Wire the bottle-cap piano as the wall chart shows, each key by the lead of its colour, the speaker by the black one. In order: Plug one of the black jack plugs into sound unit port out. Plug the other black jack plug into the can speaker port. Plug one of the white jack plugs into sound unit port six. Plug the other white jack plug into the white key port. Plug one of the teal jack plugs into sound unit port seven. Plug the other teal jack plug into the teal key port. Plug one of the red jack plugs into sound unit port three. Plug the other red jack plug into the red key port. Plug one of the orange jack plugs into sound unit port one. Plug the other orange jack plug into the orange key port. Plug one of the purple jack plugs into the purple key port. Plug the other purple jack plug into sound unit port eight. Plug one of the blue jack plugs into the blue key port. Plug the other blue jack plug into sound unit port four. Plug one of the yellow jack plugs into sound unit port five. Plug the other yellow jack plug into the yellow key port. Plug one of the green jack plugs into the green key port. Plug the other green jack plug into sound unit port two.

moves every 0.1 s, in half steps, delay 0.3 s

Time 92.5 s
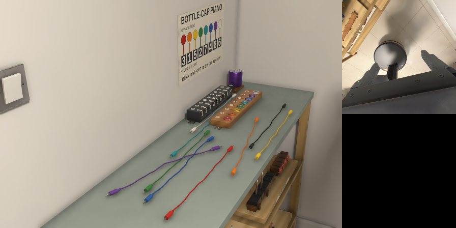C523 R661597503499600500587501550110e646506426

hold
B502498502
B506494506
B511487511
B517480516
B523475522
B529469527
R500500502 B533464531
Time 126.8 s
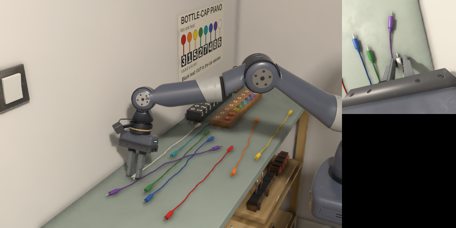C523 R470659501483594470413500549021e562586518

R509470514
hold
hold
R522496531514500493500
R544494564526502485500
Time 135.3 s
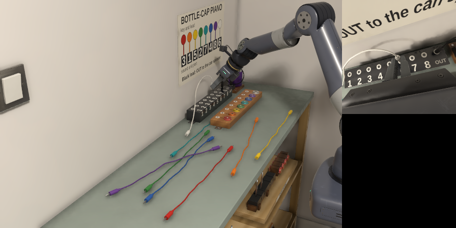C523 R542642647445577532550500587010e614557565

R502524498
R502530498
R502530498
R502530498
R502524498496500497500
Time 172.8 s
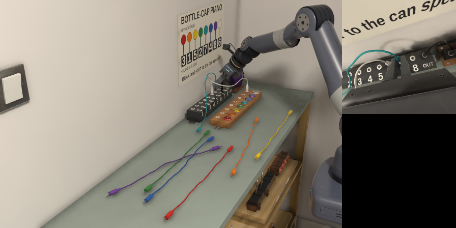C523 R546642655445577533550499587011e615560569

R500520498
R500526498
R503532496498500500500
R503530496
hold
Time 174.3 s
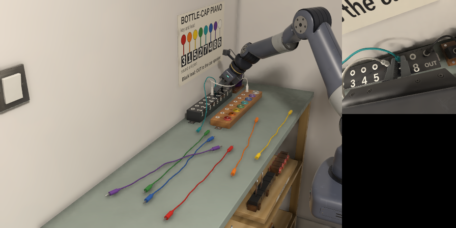C523 R546648655444576533550500586011e614562571

hold
hold
R516470491
R530438482498500500500
R533418478496502499500
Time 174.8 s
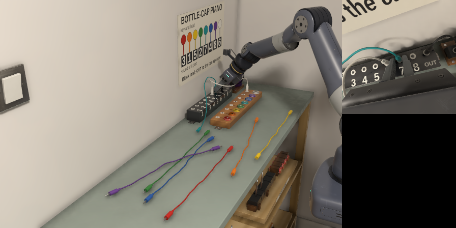C523 R546647655444576533550500586020e614561570

R530420482493506496500
R532424482487512495500
R537432479480516496500
R545448470475518495500
R556460466473522493500
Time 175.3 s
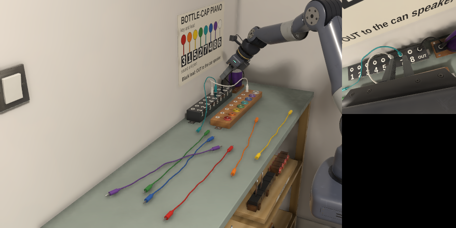C523 R553630651447579531553502585020e620554563

R565470460471524492500
R568478457471524492500
R566484454469522492500
R559486453469522492500
R539496449471524492500
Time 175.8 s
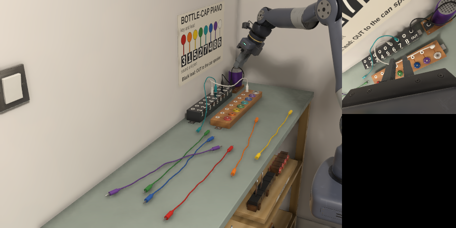C523 R568618642457588520569518570020e626548555

R518510442471524492500
R494524438469522492500
R479532434469522492500
R471538433471522492500
R468538434471522494500
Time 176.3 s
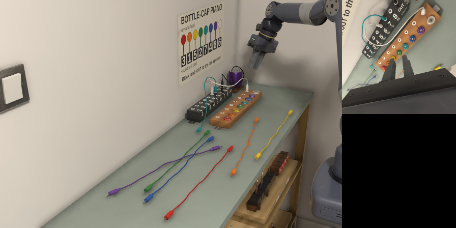C523 R579618628467594503584528546020e630545550

R467538432471522494500
R466538434471522492500
R463534440471524492500
R459532443471524494500
R448526453471522494500
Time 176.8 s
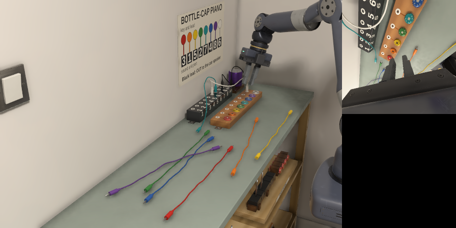C523 R570628610473595483593530519020e626545549

R440522463471522494500
R430520472471522494500
R425516477471524494500
R424514481471524492500
R426514481473522493500
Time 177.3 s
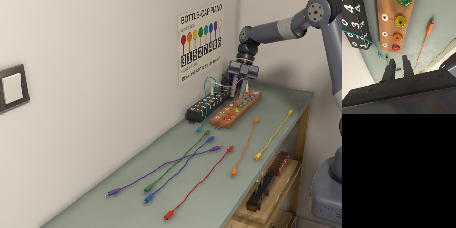C523 R556636596474589463596524490020e618549554

R428520481473522494500
R430528482471524494500
R436538483471524494500
R445542487475522495500
R467526491484514499500
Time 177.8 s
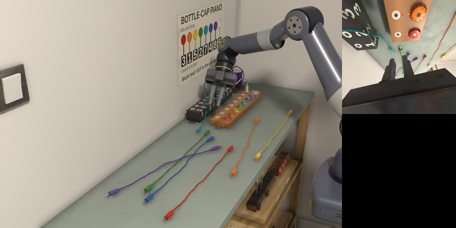C523 R536641591471579446593510464020e605560562

hold
R502498500
hold
R502500500500500500500
R502498498
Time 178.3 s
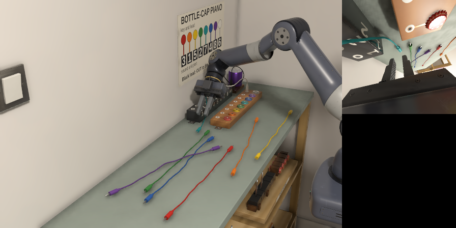C523 R526648588466571438588500452020e597569568

R498508489
R491524474
R488536467
R488536469
R491532476
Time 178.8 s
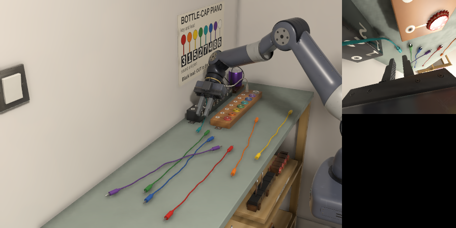C523 R525650587466571438587500452020e597570568

R493528482
R496518489
hold
hold
R502498498500500500480
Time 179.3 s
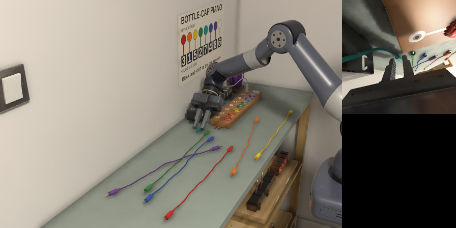C523 R522659580466571438587500452020e593571566

hold
hold
hold
hold
hold
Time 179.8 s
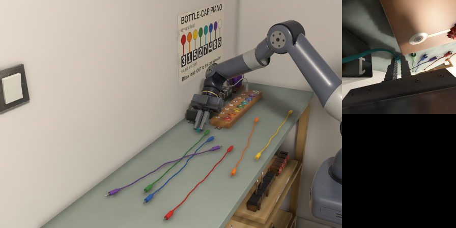C523 R522659580466571438587500452011e593572566

R509478504508496502500
R518460510516490503500
R527452516521484506500
R531458520525480507500
R536464524529478506500
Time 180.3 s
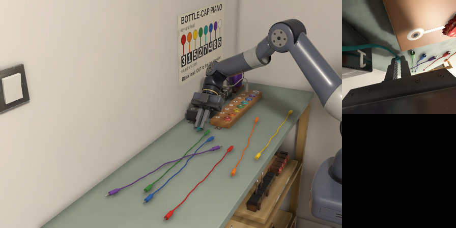C523 R523656580466573440588503454011e594570566

R540470524529478506500
R543476529529478508500
R547482532529478508500
R551484533529478506500
R549484530529480506500
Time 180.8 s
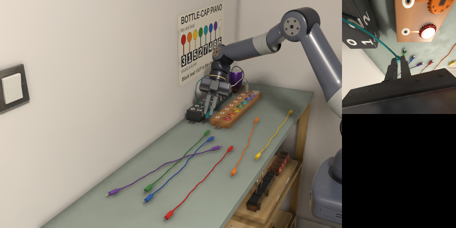C523 R532647587471584454595518474011e601560560

R549484532529480506500
R549484532529478506500
R547482532529478508500
R547482532529478508500
R547482530531478506500
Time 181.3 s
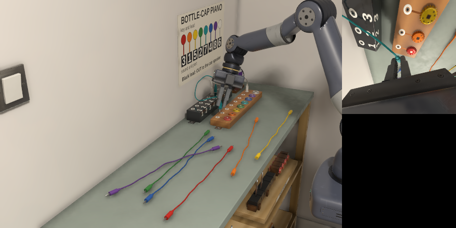C523 R545643596472592473596529500011e610552554

R547482530529480506500
R547482532529480506500
R546482534529478508500
R545482531529478508500
R545482531529480506500
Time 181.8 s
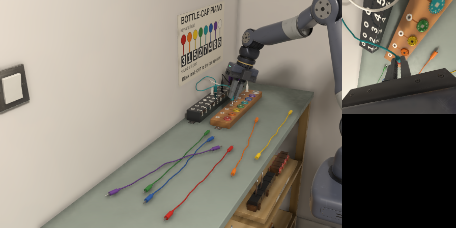C523 R558638605468595493590532528011e620546548

R540484533529480506500
R536486536531478508500
R525494540529478508500
R513500546529478506500
R500508549529480506500
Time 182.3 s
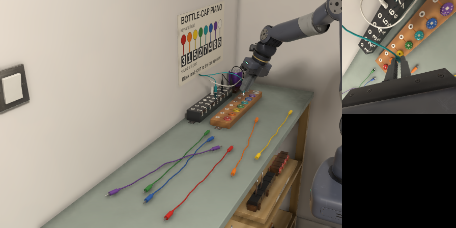C523 R569634615460591513579527554011e629542542

R492514551529480508500
R487518553531478508500
R484518550531478508500
R482524539527480507500
R482532529523482507500
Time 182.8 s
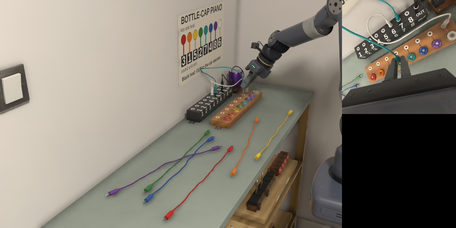C523 R570635628450582528564514575011e630543545

R484538517517488506500
R490540508514492503500
R495526503
R498508500502498500500
hold
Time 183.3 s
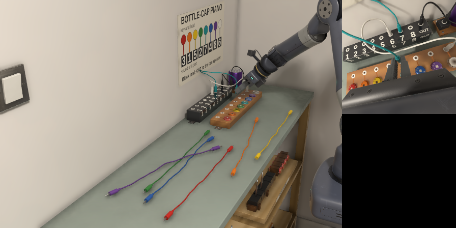C523 R566644637440572536551500586011e627548555

hold
hold
hold
R502504500
R502510502
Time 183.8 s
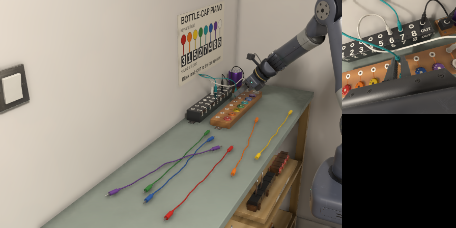C523 R565646637439571536550499586011e626549557

R502514500
R500516500
R500520498
R500524498
R502530498
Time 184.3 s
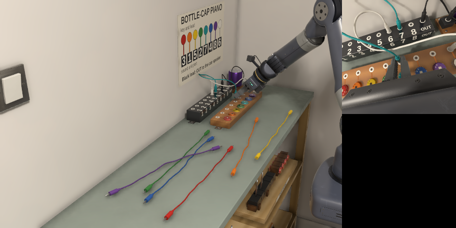C523 R565649637439571536550499587011e625550559

R502530498
hold
hold
R502508498
R502500498
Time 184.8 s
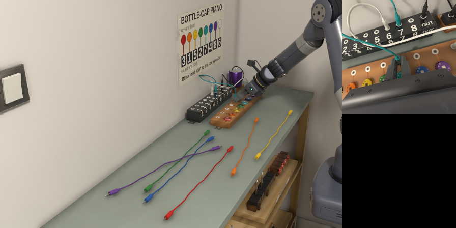C523 R565653637438569537550498587011e624552561

R502498498
hold
hold
R502498498500500500510
R502498498500500500509
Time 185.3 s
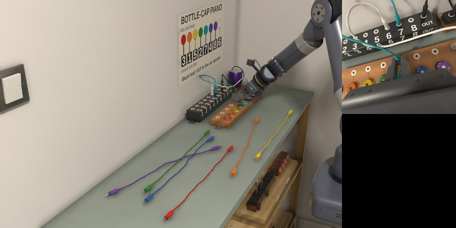C523 R565653637439570536550499587011e624551561

hold
hold
hold
R500498500
hold
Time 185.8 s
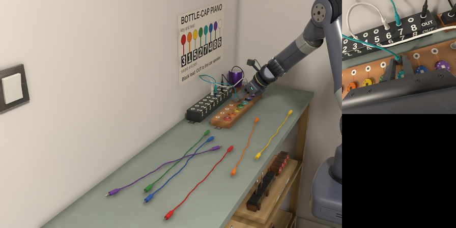C523 R565653637439570536550499587020e625551561

hold
R516476489501498496500
R533452478502494492500
R540440475505490485500
R535442477504486478500
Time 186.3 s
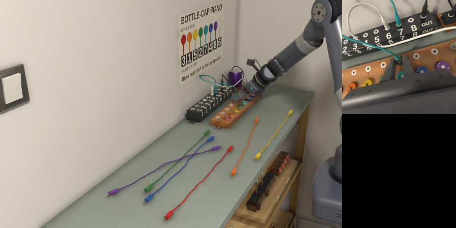C523 R566652637439571536550499587020e625551561

R527446475505484475500
R520454469506482471500
R507470456508480469500
R495484446508480469500
R484496438506480469500
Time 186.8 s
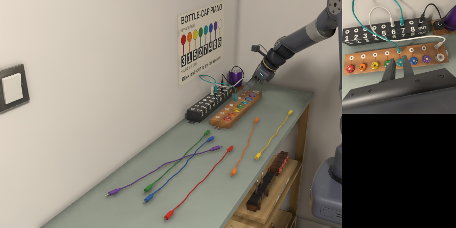C523 R575637630449579533538486592020e631544547

R479506433506480469500
R475508432508480471500
R475508430508480471500
R475508430506480469500
R477508432506480469500
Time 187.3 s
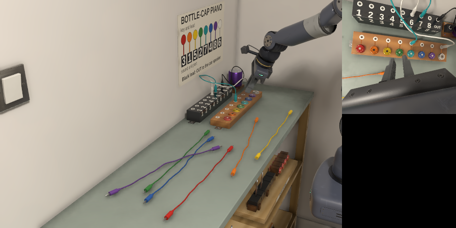C523 R572635614467589532513471595020e631540535

R477508432506480471500
R475506432506480471500
R475506432506480471500
R477506432508480471500
R477506434508480471500
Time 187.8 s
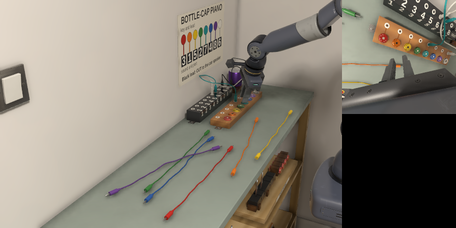C523 R565637595488593534486464592020e629539529

R475506434506480469500
R475506434506480469500
R475506432506480471500
R477504434506480471500
R477504434506480471500
